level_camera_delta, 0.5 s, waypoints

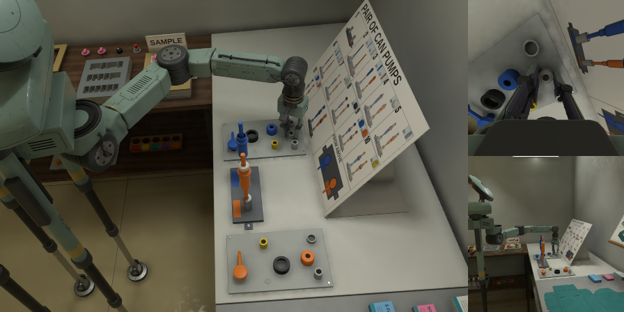R 121 1018 951, 0 100 0, 89 0 -46, 25. Base. Camera 1053, -5 77 64, 100 7 0

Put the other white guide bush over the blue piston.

R433343429500500500494
